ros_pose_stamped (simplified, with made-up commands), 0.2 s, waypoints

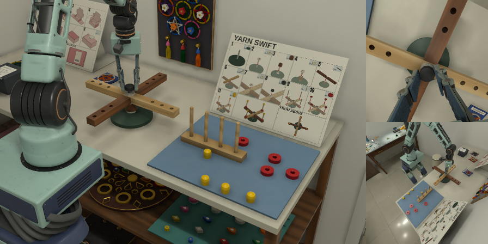R 508 115 918, 0 0 -100, -57 82 0, 33. Base. Camera -554 -721 1610, 73 43 -54, 50 -86 0
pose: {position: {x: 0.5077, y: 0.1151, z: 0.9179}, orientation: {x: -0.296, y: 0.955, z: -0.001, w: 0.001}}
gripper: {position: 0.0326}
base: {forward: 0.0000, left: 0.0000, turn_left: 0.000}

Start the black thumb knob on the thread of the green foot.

pose: {position: {x: 0.5092, y: 0.1168, z: 0.9169}, orientation: {x: -0.068, y: 0.998, z: -0.001, w: 0.005}}
gripper: {position: 0.0278}
base: {forward: -0.0001, left: 0.0001, turn_left: 0.000}
